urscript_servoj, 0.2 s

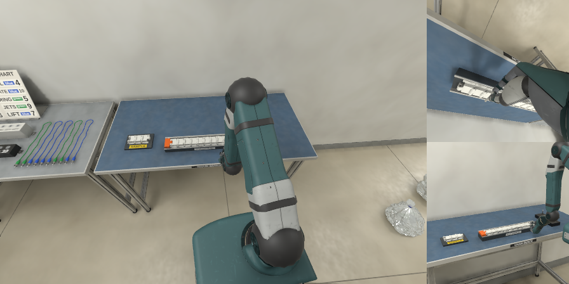R joints -2 52 132 -53 -154, 553 -10 937, 97 -23 -12, -3 35 -94, 0, tips 15 36 125, 16 56 126, 6 45 65. Torso joints 768. Base. Camera 14 159 1712, 60 -12 -79, -19 -98 0
servoj([-0.0361, 0.9107, 2.3093, -0.9324, -2.6924])
rq_move(255)
set_thumb([0.015, 0.036, 0.125])
set_index([0.016, 0.056, 0.126])
set_middle([0.006, 0.045, 0.065])
set_torso([0.768])
set_base([0.000, 0.000, 0.0000])

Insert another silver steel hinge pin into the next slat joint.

servoj([-0.0371, 0.9914, 2.2646, -0.9748, -2.6919])
set_thumb([0.016, 0.045, 0.123])
set_index([0.017, 0.048, 0.123])
set_middle([0.006, 0.045, 0.064])
